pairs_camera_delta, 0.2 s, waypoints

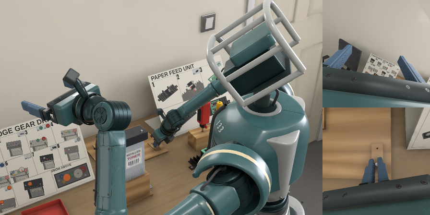R -19 157 1960, -36 54 76, 72 -36 59, 8. L -259 -31 1028, -77 -23 60, 63 -46 63, 110. Base. Camera 1184, 0 -86 -52

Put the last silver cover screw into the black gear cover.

R: position x=-1 y=-16 z=-10 grip=-8 | L: position x=+0 y=+0 z=+0 | base forward=+0 left=+0 turn_left=+0.0
